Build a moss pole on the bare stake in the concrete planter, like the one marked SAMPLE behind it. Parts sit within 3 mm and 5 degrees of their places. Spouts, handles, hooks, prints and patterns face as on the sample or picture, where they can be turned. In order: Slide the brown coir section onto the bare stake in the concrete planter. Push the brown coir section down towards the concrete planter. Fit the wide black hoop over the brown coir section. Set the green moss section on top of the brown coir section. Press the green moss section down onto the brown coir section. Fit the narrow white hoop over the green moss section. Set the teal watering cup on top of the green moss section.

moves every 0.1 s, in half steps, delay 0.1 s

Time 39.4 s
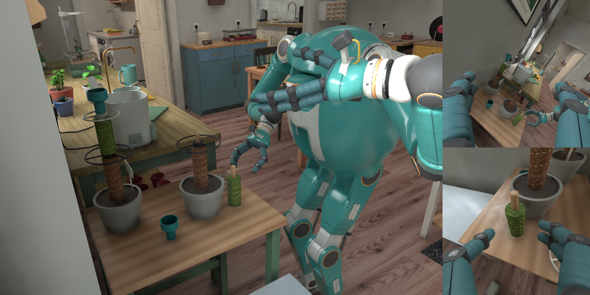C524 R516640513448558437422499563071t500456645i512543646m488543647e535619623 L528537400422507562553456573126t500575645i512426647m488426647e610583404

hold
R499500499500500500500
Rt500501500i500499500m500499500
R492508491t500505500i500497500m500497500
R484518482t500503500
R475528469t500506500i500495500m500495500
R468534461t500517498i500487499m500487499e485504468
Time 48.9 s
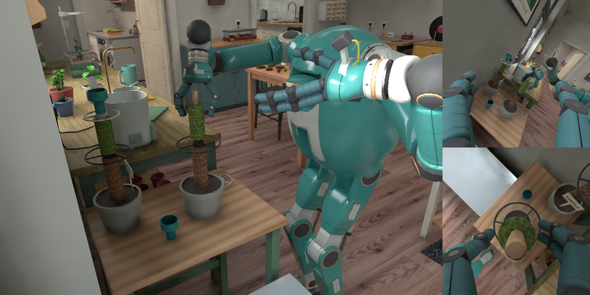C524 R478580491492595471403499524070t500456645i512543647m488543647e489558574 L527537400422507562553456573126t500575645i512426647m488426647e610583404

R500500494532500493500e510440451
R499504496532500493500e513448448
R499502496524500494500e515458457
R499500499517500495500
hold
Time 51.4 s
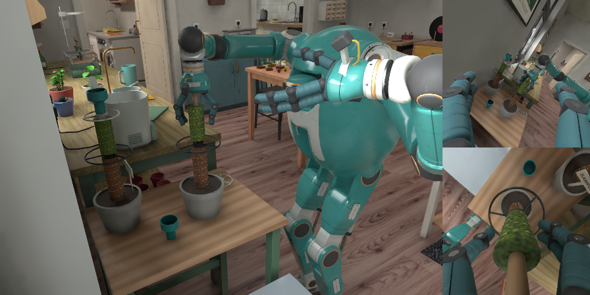C524 R478587491499600500403499524070t500456645i512543647m488543647e492543562 L528537400422507562553456573126t500575645i512426647m488426647e610583405

R500520500
R500520500
R500520503
R499520501
R499520501
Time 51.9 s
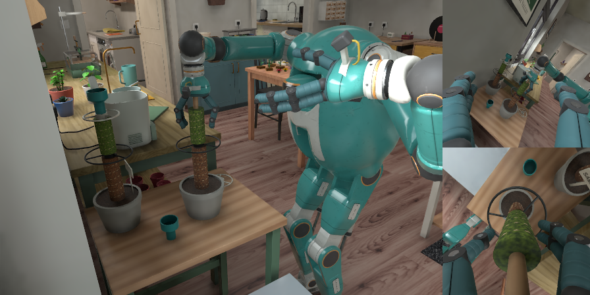C524 R478589491499600500403499523070t500456645i512543647m488543647e492545563 L528537400422507562553456573126t500575645i512426647m488426647e610583405

R500524500
R499528501
R499532501
R499536501
R500540503
R500544503
R496502498500500500500 L496502498
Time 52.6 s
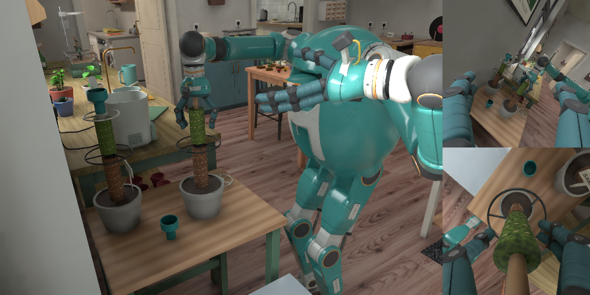C524 R478590491499600499403499523070t500456645i512543647m488543647e492545563 L528537400422507562553456573126t500575645i512426647m488426647e610583405

hold
hold
hold
hold
hold
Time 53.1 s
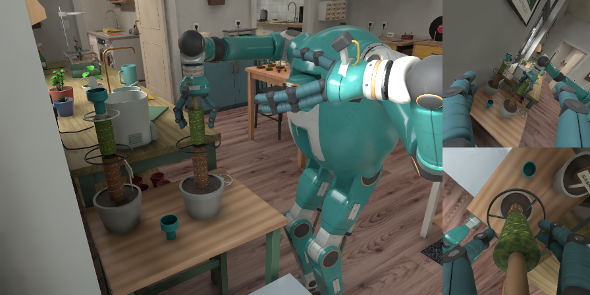C524 R477589491499600499403499523070t500456645i512543647m488543647e492545563 L528537400422507562553456573126t500575645i512426647m488426647e610584405

R500494500
R500482503
R503472519
R508472539
R515480562e486474563
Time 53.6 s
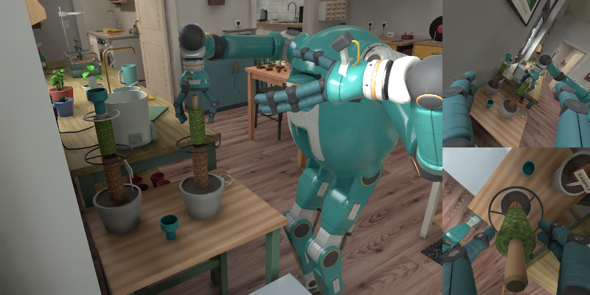C524 R478585493498600499403499523070t500456645i512543647m488543647e492543564 L527537400422507562553456573126t500575645i512426647m488426647e610583405

R518490578t500504500i500496500m500496500e484474581
R520500583501496499500t500512500i500488500m500488500
R519522582503492497500t500503500i500498500m500498500
R521542575501484499500t500513498i500490499m500490499
R523568568501476499500t500505500i500495500m500495500
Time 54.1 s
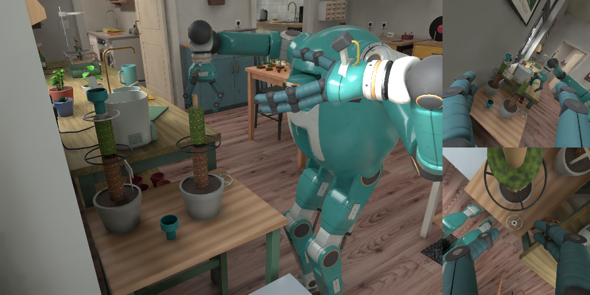C524 R483585514498600499402499519057t500462645i512537647m488537647e488541585 L527537400422507562553456573126t500575645i512426647m488426647e610584405

R522582564501472499500
R519586558501470499500t500509499i500492499m500492499
R518590551501470499500t500500501i500499500m500499500
R517592544501470499500m500501500
R515596538501470499500t500495501
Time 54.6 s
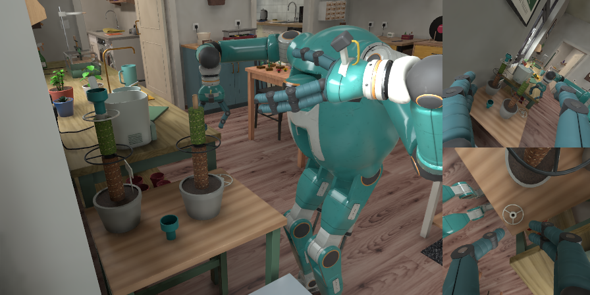C524 R488605529499600500400499495039t500472645i512528646m488528646e488553603 L527537400422507562553456573126t500575645i512426647m488426647e610583405

R512598532501472499500t500498500e511540530
R510602526500472500500
R506600519500472500500
R506596516500472500500
R505586512500476500500
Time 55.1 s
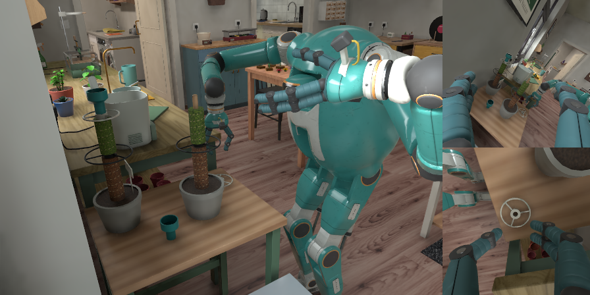C524 R491635538500600501406500465046t500468646i512531646m488531646e492565611 L527537400422507562553456573126t500575645i512426647m488426647e610583405

R502562509500482500500
R501538504500490500500
R501516501500496500500
hold
hold
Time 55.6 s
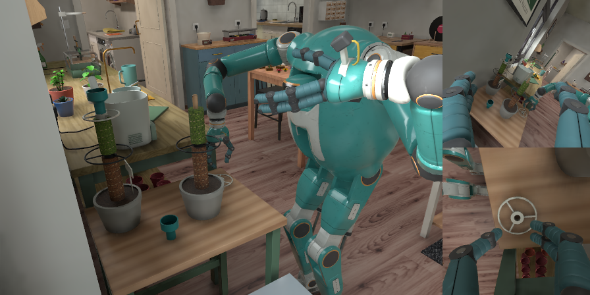C524 R492647540500600501411500454046t500468646i512531646m488531646e494572611 L527537400422507562553456573126t500575645i512426647m488426647e610583405

R500510500t500501500
R500522500t500505499i500497500m500497500
R500538500t500501500i500500501m500500501
R499550499t500504500i500497500m500497500
R500554500t500499500i500499500m500499500e506522492
R500548500500498503500
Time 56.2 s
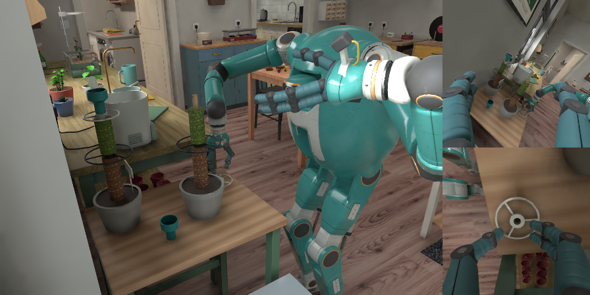C524 R492655540500600502411501454042t500471645i512530647m488530647e495577610 L527538400422507562553456573126t500575645i512426647m488426647e610583405

R499538501t500499500
R500530500500500500500t500504500i500495500m500496500
R500520500t500510500m500495500
R500516500t500505500i500495500m500495500
R500510500t500505500i500495500m500495500
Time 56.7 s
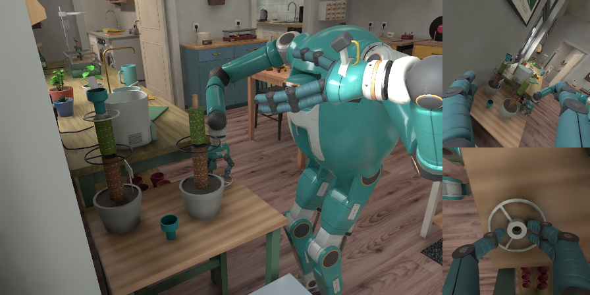C524 R492664540499600502411500454034t500475645i512525647m488526647e496581609 L527538400422507562553456573126t500575645i512426647m488426647e610583405

Rt500503500i500495500m500495500
Rt500505499i500496499m500497499
Rt500515494i500488496m500489496
Rt500525489i500481493m500482493
Rt500522490i500482493m500484494
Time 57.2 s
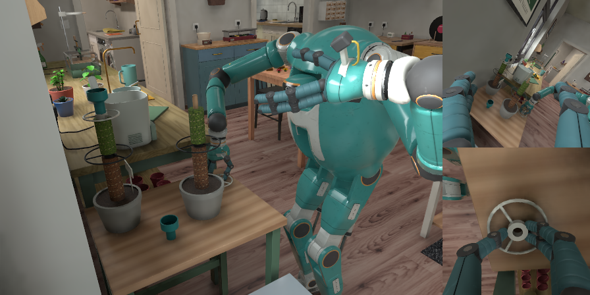C524 R492666540499600502411500454025t500479645i512522647m488521646e496582608 L527538400422507562553456573126t500575645i512426647m488426647e610583405

Rt500519492i500483494m500486495
Rt500514495i500487496m500490497
R500498500t500513495
R500488500
R499470499t500513495m500491497
R497444497i500488496
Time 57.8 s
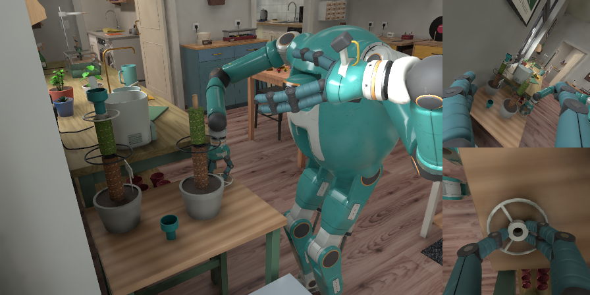C524 R492665540499600502411500454023t500480645i512522647m488520646e496581609 L527538400422507562553456573126t500575645i512426647m488426647e610583405

R498420494
R498404489
R495398483500498500500e482444495
R493394480497496500500e482440492
R493394480m500491498
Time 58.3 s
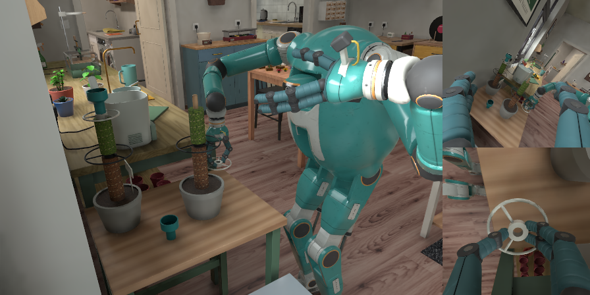C524 R491642537499600501412499453023t500480645i512522647m488520646e492570609 L527537400422507562553456573126t500575645i512426647m488426647e610583405

R494394478500498500500
R494394478500498500500
R494396478499498499500
R493396480500498500500t500512496
R493396480500496500500
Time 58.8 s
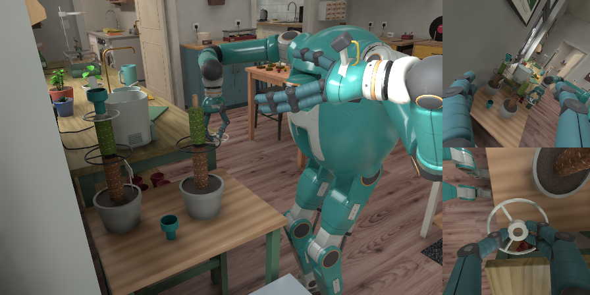C524 R489613531499600499413498451024t500480645i512522647m488520646e489555606 L527538400422507562553456573126t500575645i512426647m488426647e610583405

R493394477m500492497
R494396478499498499500t500512496e499442474
R494394478499498501500i500489497e500440473
R493396477499498501500e503440470
R492400475e509428471
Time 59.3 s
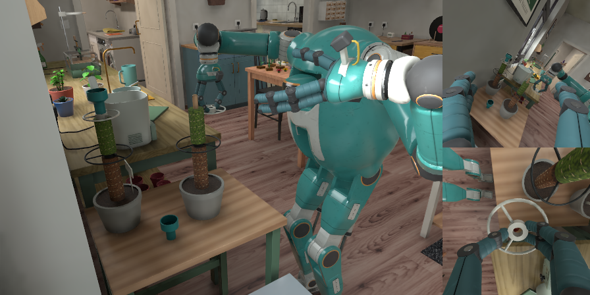C524 R488584525498600498414498449024t500480645i512522647m488520646e488540599 L527537400422507562553456573126t500575645i512426647m488426647e610583405

R490406471500498500500e512426468
R491422465500498500500e515430466
R488442460e512450460
R487456455499498501500e510468454
R486474451
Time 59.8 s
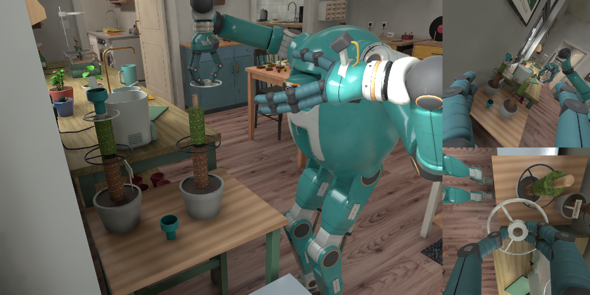C524 R485560516499600497414498448024t500480645i512522647m488520646e491522589 L527538400422507562553456573126t500575645i512426647m488426647e610583405

R485482447
R484492445
R484502445
R485508444
R485512447
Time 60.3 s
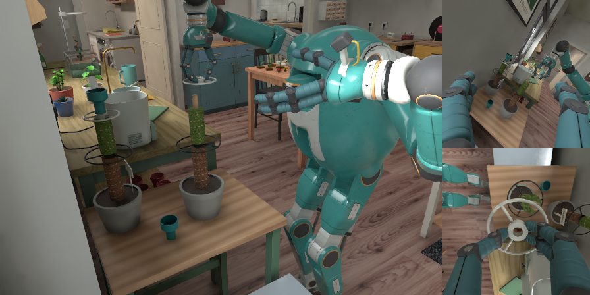C524 R481557502499600497415498448024t500480645i512522647m488520646e494520574 L527538400422507562553456573126t500575645i512426647m488426647e610584405

R487512455
R491510468499502501500
R495504483
hold
hold
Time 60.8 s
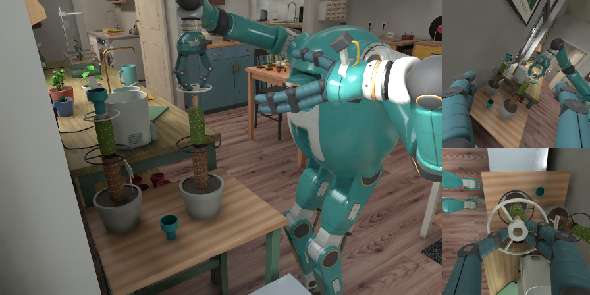C524 R478559492499600497414497448024t500480645i512522647m488520646e497521563 L527538400422507562553456573126t500575645i512426647m488426647e610584405

hold
R500502500
R500506500
R500508500501500499500
R500508500i500489496m500493498
R499508499500498497500
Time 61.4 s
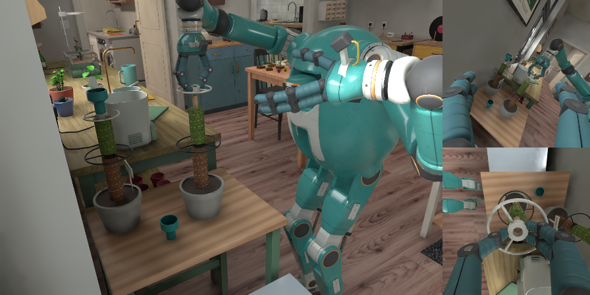C524 R478560492499600497414497448024t500480645i512522647m488520646e496522563 L527538400422507562553456573126t500575645i512426647m488426647e610584405

R499508499
R500508500501500499500
R500508500
R500510500
R500510500
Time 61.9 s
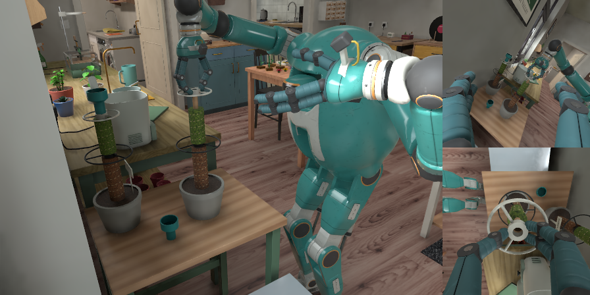C524 R478562491500600498415499448024t500480645i512522646m488520646e496523562 L527538400422507562553456573126t500575645i512426647m488426647e610584405

R499510501
R500510500
R500510500
R500510500
R500510500
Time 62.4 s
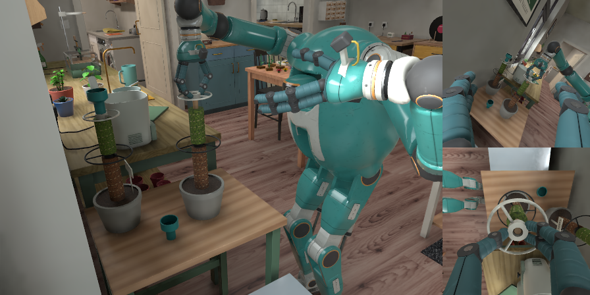C524 R478565491500600498415499448024t500480645i512522646m488520646e495525563 L527538400422507562553456573126t500575645i512426647m488426647e610584405

R500510500
R500510500
R500510500
R500510500
R500510500
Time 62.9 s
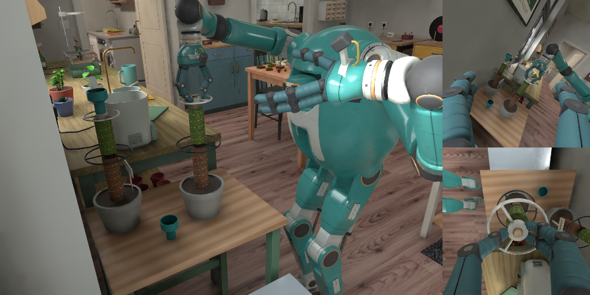C524 R478568491500600498415499448024t500480645i512522646m488520646e495526563 L527538400422507562553456573126t500575645i512426647m488426647e610584405

R500510500
R500512500
R500512500
R500510500e500498503
R500510500
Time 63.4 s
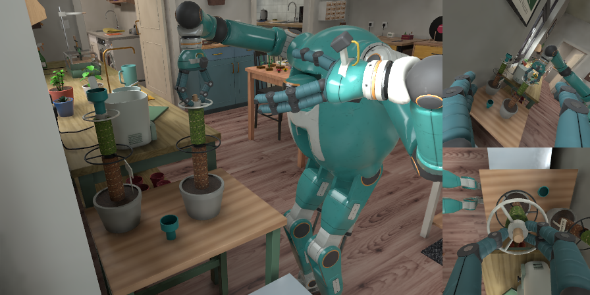C524 R478571491500600498415499448024t500480645i512522646m488520646e494528563 L527538400422507562553456573126t500575645i512426647m488426647e610584405

R500510500
R500512500
R500510500
R500500500t500515495i500487496m500491498
Rt500516494i500486495
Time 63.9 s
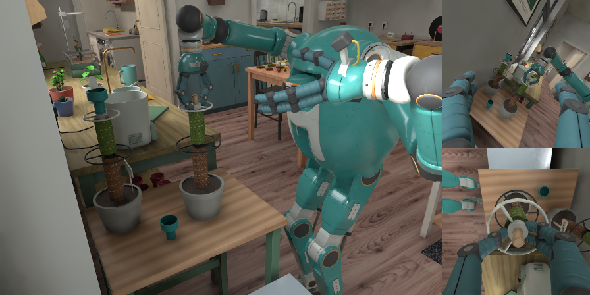C524 R478573491500600498415499448024t500480645i512521646m488520646e494528564 L527537400422507562553456573126t500575645i512426647m488426647e610583405

Rm500490497
Rt500515494
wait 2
R500502500t500513495i500488496m500492498 L494512505497500500500t500497500i500503500m500503500
Rt500505498i500495498m500497499 L485526513496500498500t500489500i500511500m500511500
R500504500t500499500i500501500m500501500 L475544520492500497500t500488500i500512500m500512500
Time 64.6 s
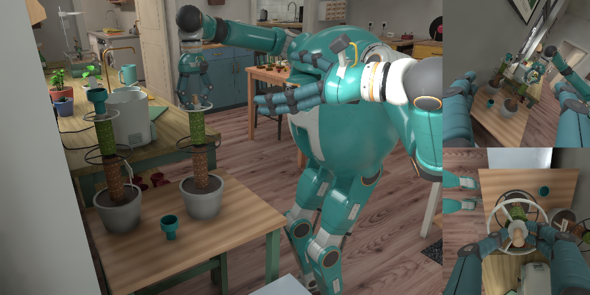C524 R478573491500600498415499448024t500480645i512522646m488520646e494528564 L526539401421508561553457573126t500573646i512428647m488428647e610584405

Rt500498500i500502500m500502500 L466562528488502495500t500490500i500511500m500511500
Rt500497500i500503500m500503500 L458574534485502495500t500493500i500511500m500511500
R500500500t500496500i500504500m500504500 L452582537485502495500t500494500i500511500m500511500
R500488500t500493500i500507500m500508500 L454586538485502495500t500495500i500511500m500511500
R500470500i500507500m500509501 L454586538485500495500t500494500i500504500m500504500
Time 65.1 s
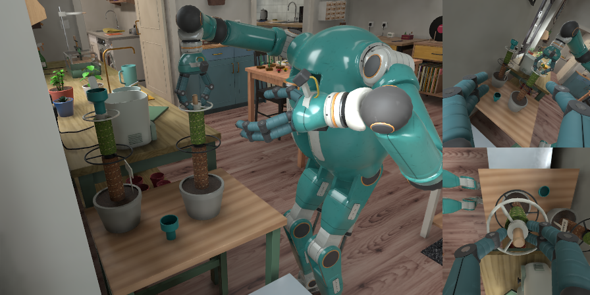C524 R478573492500600498415499448032t500475645i512526646m488523646e494528564 L516558409423519561552464577093t500558646i512448647m488448647e609591408

R500448500t500496500i500503500m500505500 L454584538483500493500t500493500i500504500m500504500
R500436503m500501500 L452584540483502493500t500499500i500502500m500502500
R502444517497500500500i500499500 L454584538483502493500t500491500i500511499m500511499
R501462537493502495500 L452586540483500493500t500497500i500501500m500501500e480528523
R500484567485502489500 L452584540485500495500t500496500i500502500m500502500
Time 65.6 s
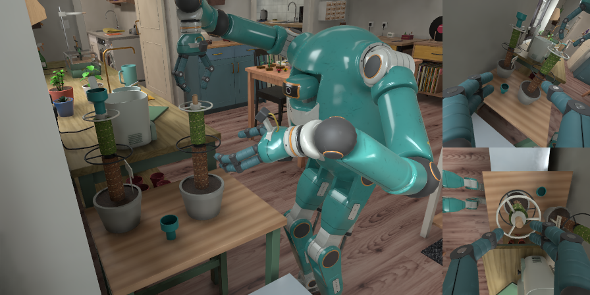C524 R478559494500600496415498448042t500470645i512530646m488529646e496522564 L503582420425533558551473581076t500549646i512457646m488457646e606599413

R500500591478502484500 L451584541485502495500t500500499i500496500m500496500
R502508605474504483500e475532647 L452586540483502493500
R503508606471506483500e490534652 L452586540482500495500
R504508601474504483500e505536639 L454586538482500495500
R504508590478502484500 L454584538483500493500
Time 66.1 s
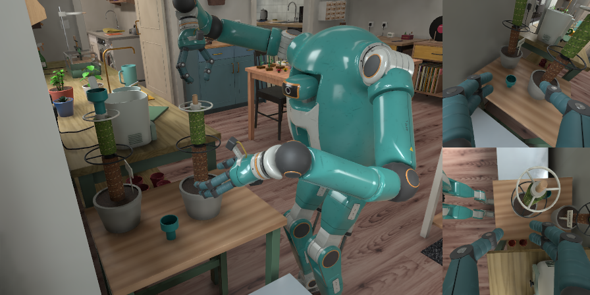C524 R479560519513596474413499451042t500470645i512529646m488529646e490528597 L490606431428545553552483584078t500548645i512453647m488453647e600605420

R503506564484502488500 L454584538483500493500
R500506540491502492500 L454586538485500495500
R500502516496500496500 L452584537485500495500e461518532
L454584535483502493500e460516533
L457578536485502495500
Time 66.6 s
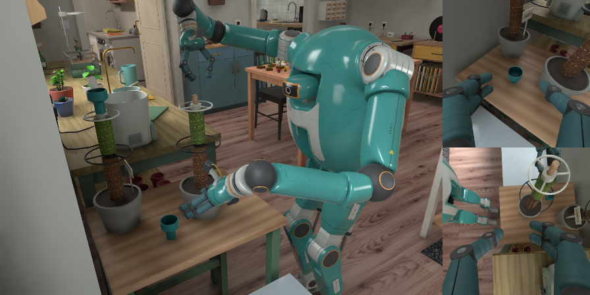C524 R480561531520591463412500452042t500470645i512529646m488529646e493534617 L477629442432557546552493585078t500548645i512453646m488453646e591610427

L463566530486500496500
L473550524489500496500
R499500501 L484532515
L491516508
L497506503499498499500
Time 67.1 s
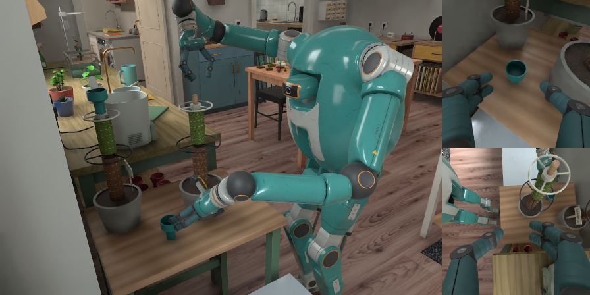C524 R480561531520591464412500452042t500470645i512529646m488529646e493534617 L469643448434563541553500585078t500548645i512453646m488453646e583612433

L500500500
hold
Lt500498500i500501500m500501500
L493508504t500499500
L481518512t500495500i500504500m500504500
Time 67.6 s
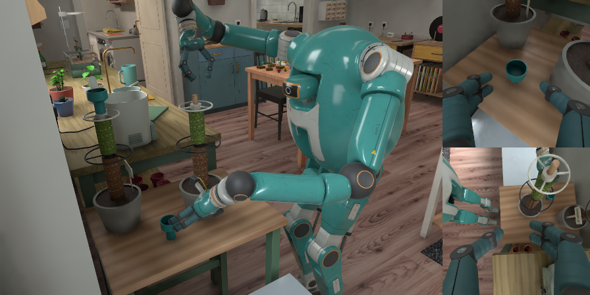C524 R480561531520591464412500452042t500470645i512529646m488529646e493534617 L469643449434563541552500585078t500548645i512453646m488453646e582612433

L468530521499502501500
L459536526t500485499i500511499m500511499
L462536523t500496500i500504500m500504500
L469528519t500502500i500499500m500499500
L477520513m500497501
